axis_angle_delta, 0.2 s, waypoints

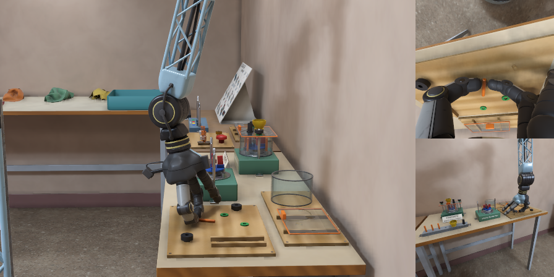R 407 -344 5, 20 -12 -97, 51 86 0, 11, tips 0 -18 158, 30 126 156, 0 16 160, -30 124 157. Camera 5 -1648 484, 31 93 -20, 95 -31 0

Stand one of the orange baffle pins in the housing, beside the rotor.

position: 0.0 0.0 -0.1; rotation: -0.22 -0.24 0.94 0.9; gripper: 0.1; thumb: 0.0 0.5 0.0; index: 0.0 -0.1 0.0; middle: 0.0 -0.5 0.0; ring: 0.0 0.1 0.0
